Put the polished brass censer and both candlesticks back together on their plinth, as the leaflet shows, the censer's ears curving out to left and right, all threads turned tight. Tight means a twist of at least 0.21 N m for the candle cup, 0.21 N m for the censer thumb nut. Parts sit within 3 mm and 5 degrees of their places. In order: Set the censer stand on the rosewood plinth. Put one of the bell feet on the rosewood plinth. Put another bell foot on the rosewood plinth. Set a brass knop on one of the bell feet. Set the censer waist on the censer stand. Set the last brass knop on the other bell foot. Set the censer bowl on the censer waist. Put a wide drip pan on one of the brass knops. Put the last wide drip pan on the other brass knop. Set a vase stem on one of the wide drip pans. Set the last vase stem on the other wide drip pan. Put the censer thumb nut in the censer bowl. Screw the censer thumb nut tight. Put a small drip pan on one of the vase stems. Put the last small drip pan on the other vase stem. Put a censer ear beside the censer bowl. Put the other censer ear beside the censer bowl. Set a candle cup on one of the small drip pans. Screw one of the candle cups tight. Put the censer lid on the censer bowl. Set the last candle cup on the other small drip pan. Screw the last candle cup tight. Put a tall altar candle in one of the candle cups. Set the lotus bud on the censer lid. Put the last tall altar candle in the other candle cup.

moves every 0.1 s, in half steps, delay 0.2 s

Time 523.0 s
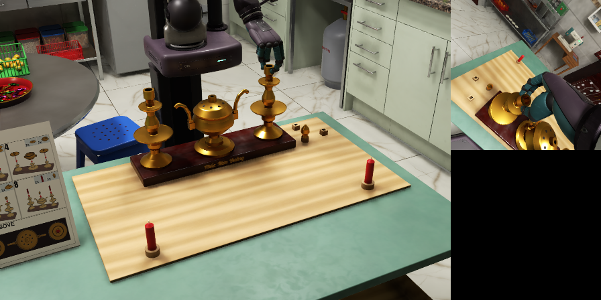C530 R529639606500600500560500420019t508529623i526560625m507566625r490542556l478541551e463529675

R496498497500514500500t518534485
R496498497500514500500
R498500500500498500500
Rt516535484
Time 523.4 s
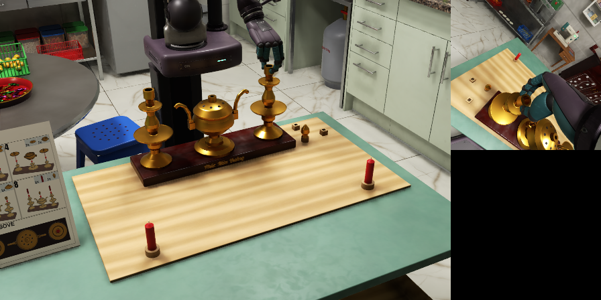C530 R529638606500600500554500416020t511528624i525561625m507565625r490543556l478542551e463529675

hold
hold
hold
R500500500500500500500
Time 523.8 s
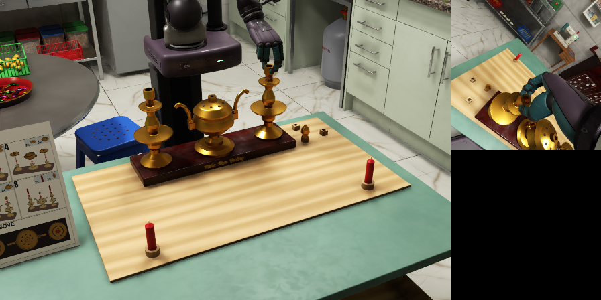C530 R529639606500600500556500417020t513528624i524561625m506565625r490543556l478542551e463529674

hold
Rt516535484m499483492
hold
Rt514533487i497485494m499485493
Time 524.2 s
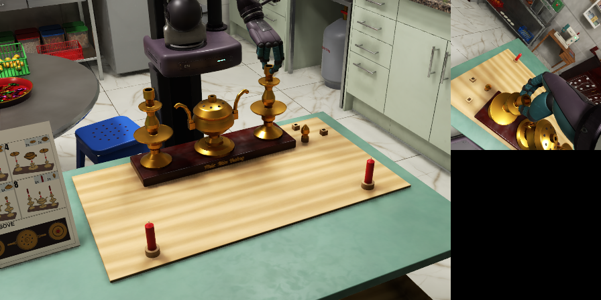C530 R529639606500600500557500418020t513528624i524561625m506565625r490543556l478542551e463529674

R498500500t507515496i498493498m500493498
R498498500502506500500t499500500i500501500m500501500
R498480498t500498500i500503500m500503500
R501458494t501496500i500505500m500505500
R519444475500500498500t502489499i501514500m500513500r500498502l500499501
R543450451500498498500t503489499i500513500m500509500r500498506l501498505
R565474428500496500500t502493500i499510500m500506500r500500505l500499503
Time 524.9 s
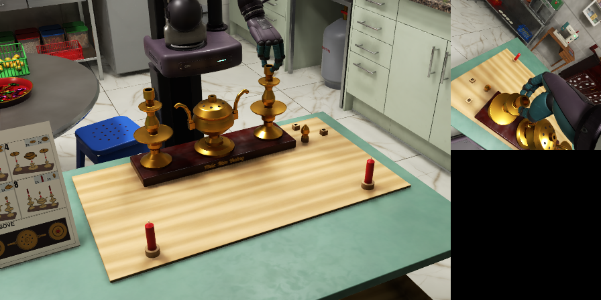C530 R529634605500600500555500417029t512523624i524565625m506569625r490543556l478542551e462529677

R578498414500494500500t501499500r500499503l501498506
R583514411500494500500r500500502
R583520409500494500500
R583522411498494500500r500500502l500500502
